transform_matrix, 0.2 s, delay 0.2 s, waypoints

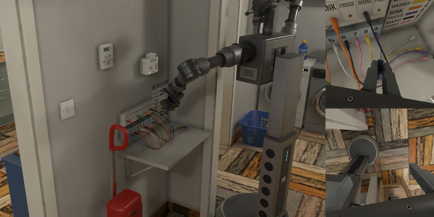R 280 -250 666, 0 0 -100, 34 -94 0, 110. L 438 475 218, 61 -18 -77, -29 -96 0, 11. Base. Camera -1038 1892 966, 69 -65 -34, -68 -73 0
right matrix: 0.939 0.343 0.000 0.280 0.343 -0.939 -0.003 -0.250 -0.001 0.003 -1.000 0.666; gripper: 0.110
left matrix: 0.738 -0.291 0.608 0.438 -0.225 -0.957 -0.185 0.475 0.636 0.000 -0.772 0.218; gripper: 0.011
base: 0.000 0.000 0.000

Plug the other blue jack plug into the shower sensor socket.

right matrix: 0.944 0.331 0.003 0.281 0.331 -0.944 0.004 -0.250 0.004 -0.003 -1.000 0.666
left matrix: 0.768 -0.050 0.638 0.441 -0.040 -0.999 -0.030 0.582 0.639 -0.002 -0.769 0.238; gripper: 0.000
base: 0.000 0.000 -0.001
